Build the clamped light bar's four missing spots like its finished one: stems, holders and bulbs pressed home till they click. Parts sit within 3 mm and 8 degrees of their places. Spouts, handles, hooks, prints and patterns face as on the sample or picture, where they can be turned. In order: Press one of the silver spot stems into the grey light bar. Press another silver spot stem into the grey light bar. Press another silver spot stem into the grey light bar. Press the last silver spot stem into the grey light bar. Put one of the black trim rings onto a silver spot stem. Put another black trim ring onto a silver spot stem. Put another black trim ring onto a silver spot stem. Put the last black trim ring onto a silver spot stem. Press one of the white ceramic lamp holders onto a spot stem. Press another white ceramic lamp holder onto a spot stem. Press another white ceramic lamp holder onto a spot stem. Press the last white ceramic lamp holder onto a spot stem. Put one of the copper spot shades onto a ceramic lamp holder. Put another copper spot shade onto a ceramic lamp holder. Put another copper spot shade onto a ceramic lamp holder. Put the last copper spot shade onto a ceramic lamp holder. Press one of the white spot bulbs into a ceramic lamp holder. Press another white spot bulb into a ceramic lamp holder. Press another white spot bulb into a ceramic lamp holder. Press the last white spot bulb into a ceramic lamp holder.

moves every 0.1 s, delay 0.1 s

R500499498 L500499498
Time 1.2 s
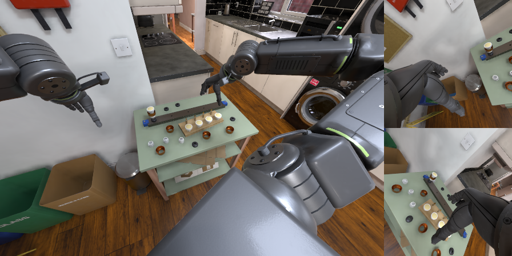C548 R519579362500600500434500575081t513490603i518589604m503590605r489590602l476588586e597523304 L424567323500600500566500425081t513510603i518411604m503410605r489410602l476412586e406509238 E459548

B503497495
B509490482
B518480465
B525471448
B531463437
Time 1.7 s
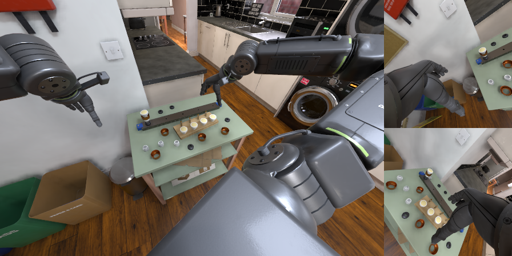C547 R519578363500600500434500575081t513490603i518589604m503590605r489590602l476588586e596524306 L425566324500600500566500425081t513510603i518411604m503410605r489410602l476412586e407509237 E459548

B534459430
B535459430
B532462434
B527468444
B519477459
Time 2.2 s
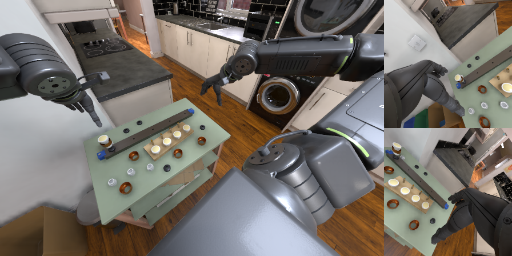C548 R519579362500600499434501575081t513490603i518589604m503590605r489590602l476588586e595523302 L425567323500600499566499425081t513510603i518411604m503410605r489410602l476412586e406508232 E459548

B511487477
hold
hold
hold
hold
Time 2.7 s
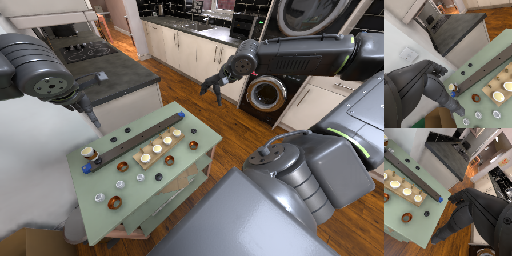C548 R519578361500600500434500575081t513490603i518589604m503590605r489590602l476588586e597523304 L424566323500600500566500425081t513510603i518411604m503410605r489410602l476412586e406508237 E459548

hold
hold
hold
hold
hold
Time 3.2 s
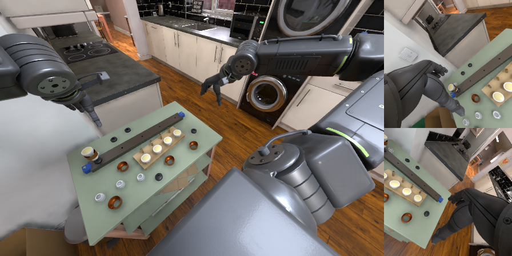C548 R519579362500600499434500575081t513490603i518589604m503590605r489590602l476588586e597523303 L424567323500600500566500425081t513510603i518411604m503410605r489410602l476412586e406508238 E459548

hold
hold
hold
L493499492500499500500
L484499484500497500500
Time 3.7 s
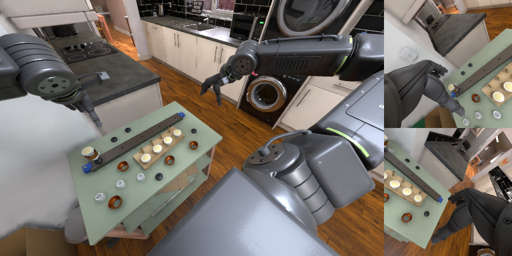C548 R519579362500600499434500575081t513490603i518589604m503590605r489590602l476588586e597523304 L424567323500600500566500425081t513510603i518411604m503410605r489410602l476412586e406508238 E459548

L472499473500495500500
L463499465500493500500
L454500458500491500500e478500459
L448500453500490500500e477502453
L445499450500489500500e478504449
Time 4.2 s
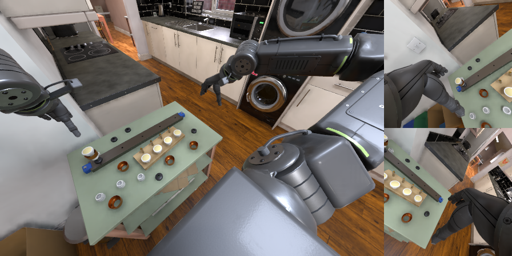C548 R519579362500600500434500575081t513490603i518589604m503590605r489590602l476588586e597523304 L411567312500600500572500430081t513510603i518411604m503410605r489410602l476412586e400509228 E459548

L445499449500489500500e479508448
L444499449500489500500e482510448
L444500449499489500500e484513448
L444500449499489500500e487515449
L444500449499489500500e489518450
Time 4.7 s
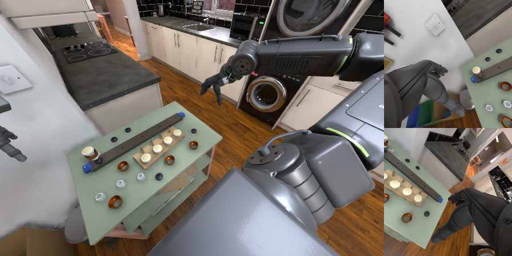C548 R519579362500600500434500575081t513490603i518589604m503590605r489590602l476588586e597523304 L389566293500600500582500442081t513510603i518411604m503410605r489410602l476412586e391512207 E459548

L444499449500489501500e492519452
L444499449500489501500e494521454
L444500449500489501500e496521457
L445500449499489500500e498522461
L450500454499490500500e499520467
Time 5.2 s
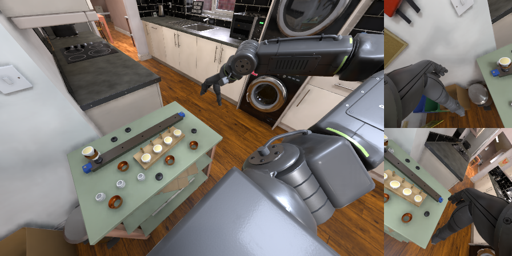C548 R519578362500600500434500575081t513490603i518589604m503590605r489590602l476588586e597523304 L366566273500600501589500455081t513510603i518411604m503410605r489410602l476412586e388520187 E459548

L456500460499492500500e500517474
L466499469500494501500
L475499477500495501500
L486499486
L494499493
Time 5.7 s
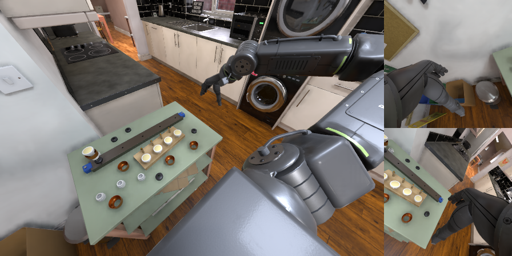C548 R519579362500600500434500575081t513490603i518589604m503590605r489590602l476588586e597523304 L350567259500600500593500464081t513510603i518411604m503410605r489410602l476412586e388527176 E459548

L498499497
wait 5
L502499498
hold
hold
hold
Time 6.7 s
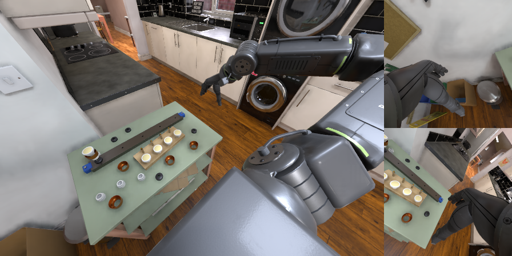C548 R519579362500600500434500575081t513490603i518589604m503590605r489590602l476588586e597523304 L349567258500600500594500465081t513510603i518411604m503410605r489410602l476412586e388528175 E459548

hold
R501501499 L500501499
R501505499e500507501 L500505499e500504502
R501512499e500513501 L501512499e500511502
R500519499e500521501 L501519499e500518501
R500526499e499525501 L501526499e500524501
